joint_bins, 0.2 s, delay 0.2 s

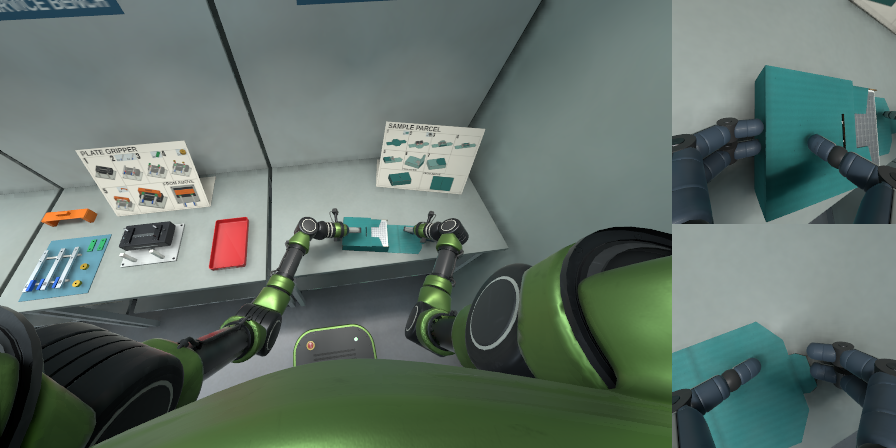R joints 35 2 85 41 -77 66, 503 -430 7, 32 -21 -93, -44 -90 5, 45, tips 0 -31 130, 12 30 131, -12 33 131. L joints -23 10 73 68 -60 67, 539 -115 43, 34 -46 -82, -26 -89 38, 43, tips 0 31 129, 12 -28 131, -12 -30 131. Torso joints 753. Base. Camera 99 -10 892, 49 -6 -87, -12 -99 0

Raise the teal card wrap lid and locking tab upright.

124 126 130 124 131 132 88 128 128 128 128 128 128 128 128 127 128 128 128 128 128 128 85 128 128 128 128 128 128 128 128 128 128 128 128 128
